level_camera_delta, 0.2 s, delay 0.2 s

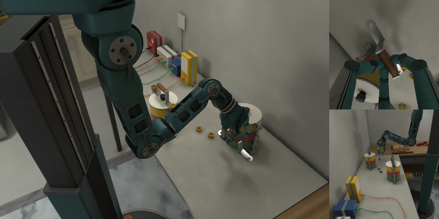R 237 715 659, 22 97 13, -86 13 49, 11, tips 0 -9 147, 20 12 153, -7 4 148. Base. Camera 860, -2 66 75, 100 4 0

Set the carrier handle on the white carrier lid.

R521405556497500507489t500507496i473484484m513492491
